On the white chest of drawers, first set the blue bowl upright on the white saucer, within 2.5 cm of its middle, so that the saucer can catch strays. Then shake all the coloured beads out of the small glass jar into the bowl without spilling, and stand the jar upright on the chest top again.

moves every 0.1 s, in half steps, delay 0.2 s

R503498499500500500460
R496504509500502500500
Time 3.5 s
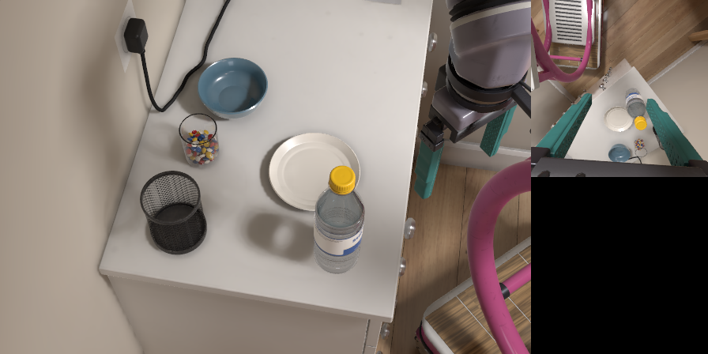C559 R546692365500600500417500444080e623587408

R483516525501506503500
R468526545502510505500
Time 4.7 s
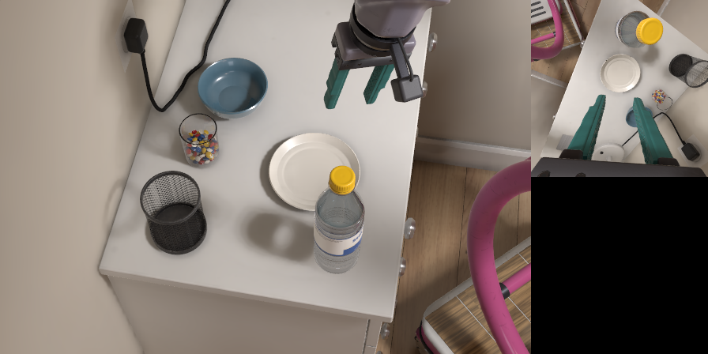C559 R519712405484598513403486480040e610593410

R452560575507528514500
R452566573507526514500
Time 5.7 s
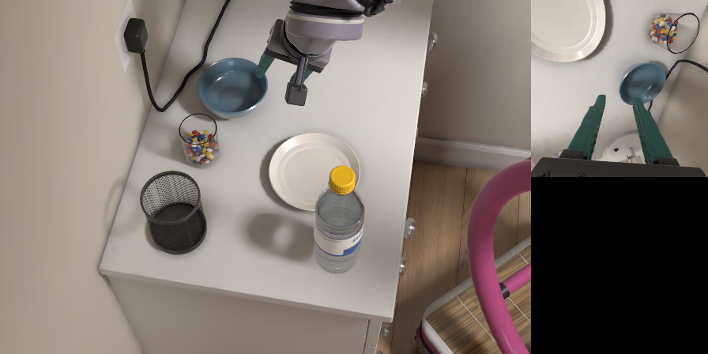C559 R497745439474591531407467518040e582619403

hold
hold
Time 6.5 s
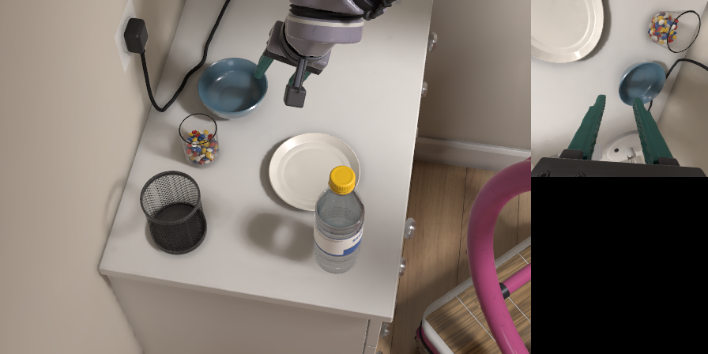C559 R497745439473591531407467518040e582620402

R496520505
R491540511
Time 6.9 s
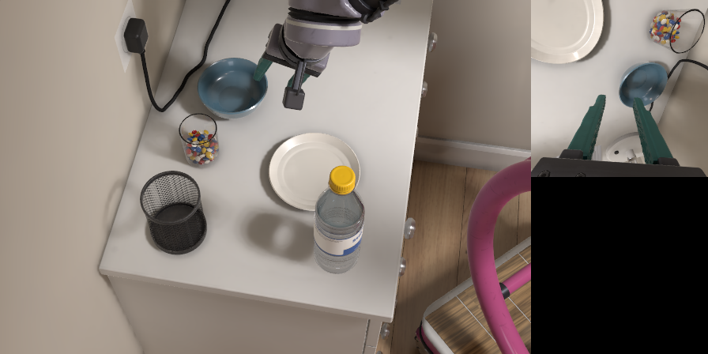C559 R496749440474591532407467518040e581621402

R485550515
R491534511
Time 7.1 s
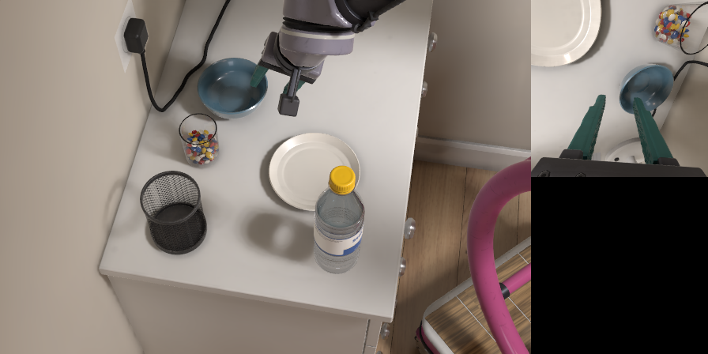C559 R494755442474591532407467518040e577625403

R497516507
hold
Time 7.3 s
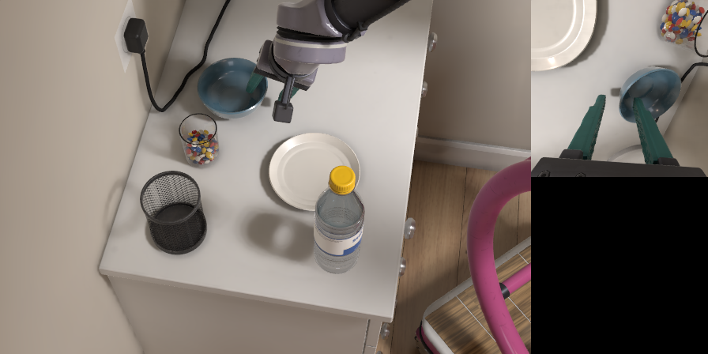C559 R492760443474591532407467518040e573630404

hold
R503496499500500500460
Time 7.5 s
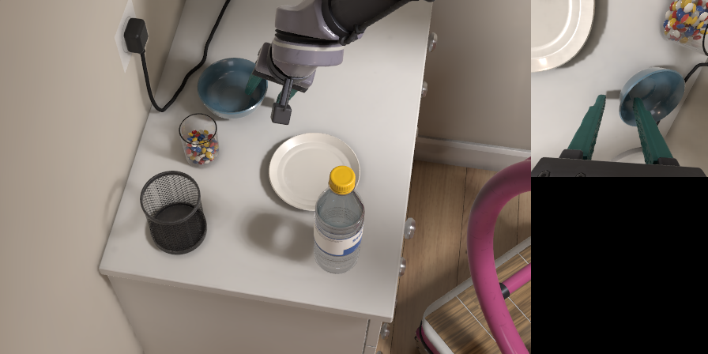C559 R492762444474591532407467518040e572632405

hold
hold
hold
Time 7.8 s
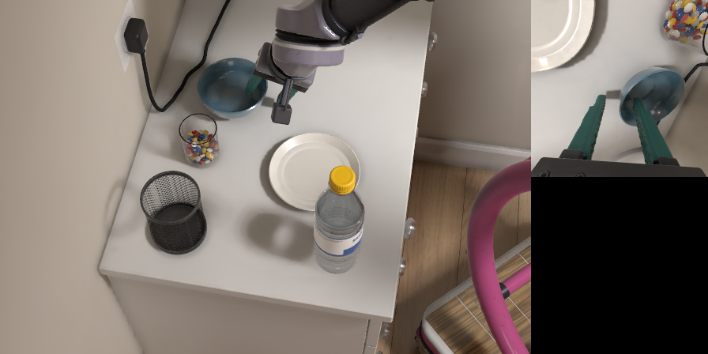C559 R492762444474591532407467518040e572632405

hold
hold
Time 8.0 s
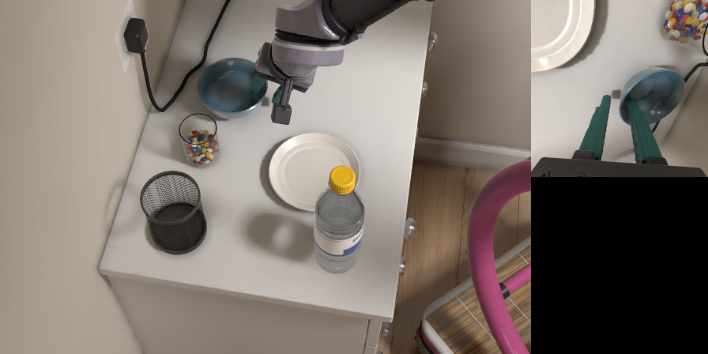C559 R492762444474591532407467518010e572632405

R503494499
R503476499500496500500
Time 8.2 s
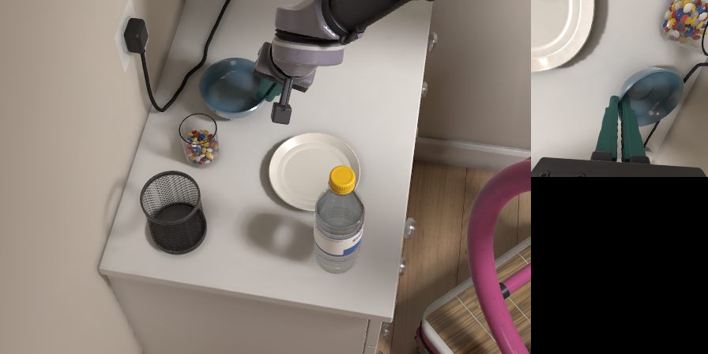C559 R492762444474591532407467518004e572632405

R508456497499492502500
R535446488499486502500
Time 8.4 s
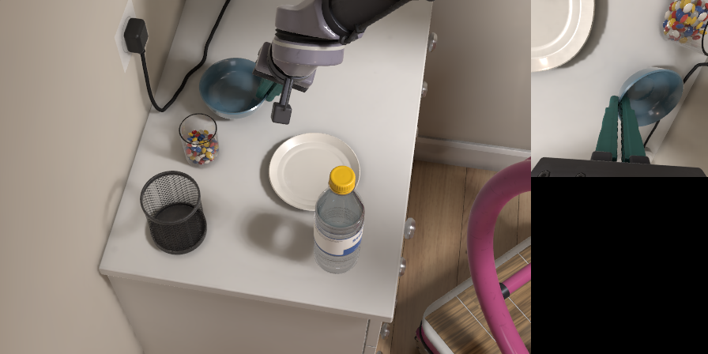C559 R492762444474591532407467518004e572632405

R561446478502478501500
R579460461502470501500
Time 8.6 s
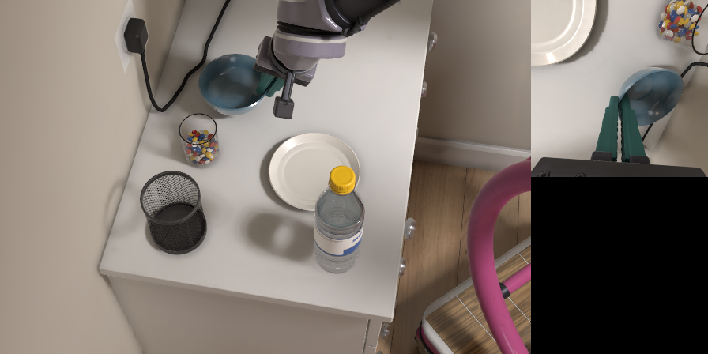C559 R493757444473591530407467515004e574628406

R587478447500466500500
R582488432500464500500
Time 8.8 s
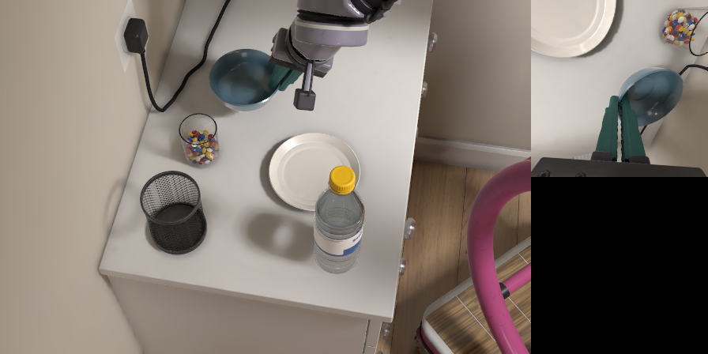C559 R499752441470591528406466508004e580620405

R573492422500466500500
R558496418501470498500
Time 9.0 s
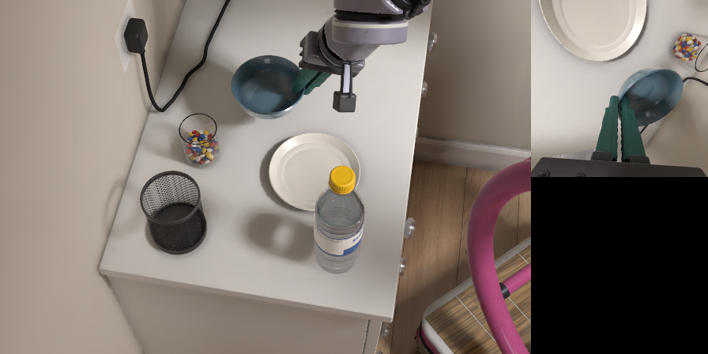C559 R508749436466591524406466495004e586614404

R542502424501476498500
R527512444500484500500
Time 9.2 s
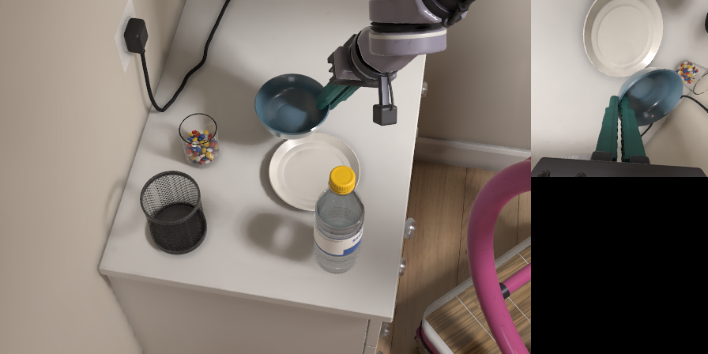C559 R516749427463591520408466482004e592609401

R514518467499490502500
R506512485
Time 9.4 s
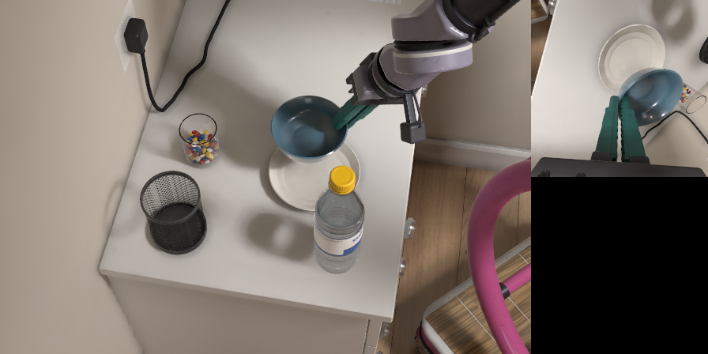C559 R521749419462591516409467473004e595608397

R504502495498498499500
R503498499
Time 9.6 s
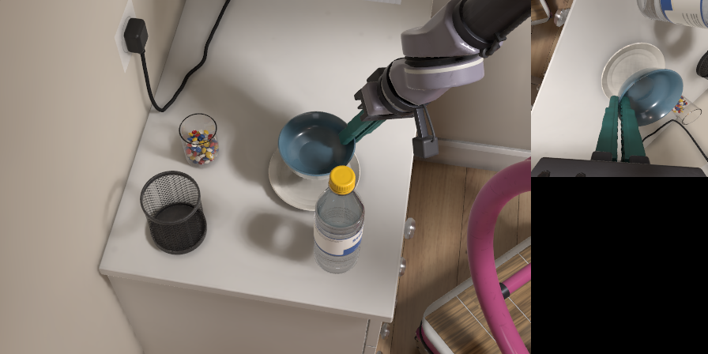C559 R523751415461591515411467470004e595609395

hold
hold
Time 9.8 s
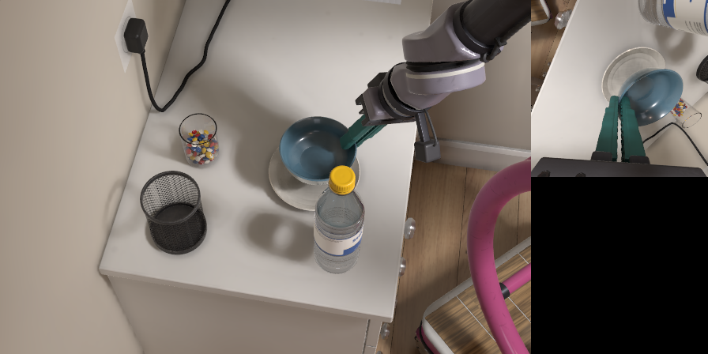C559 R523752414461591514411467469004e595609395

hold
hold
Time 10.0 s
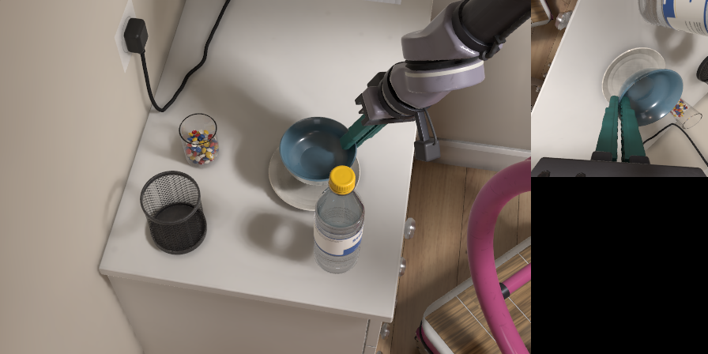C559 R523752414461591514411467469004e594609396

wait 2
R502510501
R504524502496500498500
R504526502
R502520501
